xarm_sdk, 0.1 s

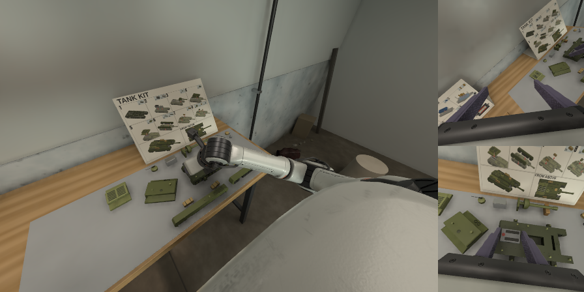R 515 -195 51, 61 3 -79, 5 -100 0, 57. L 466 295 352, 71 -23 -66, -50 -83 -25, 128. Base. Camera 138 -49 512, 61 -43 -67, -58 -81 0
right.set_servo_cartesian([515.5, -194.6, 50.6, -179.7, -37.7, 2.6])
right.set_gripper_position(378)
left.set_servo_cartesian([466.0, 295.2, 351.8, -159.2, -44.9, -46.2])
left.set_gripper_position(850)
base.move(0.0, 0.0, 0.0)

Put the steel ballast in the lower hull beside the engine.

right.set_servo_cartesian([513.7, -194.6, 58.1, -179.7, -37.7, 2.6])
left.set_servo_cartesian([466.0, 295.2, 351.5, -159.2, -44.9, -46.2])
base.move(0.1, 0.0, 0.0)
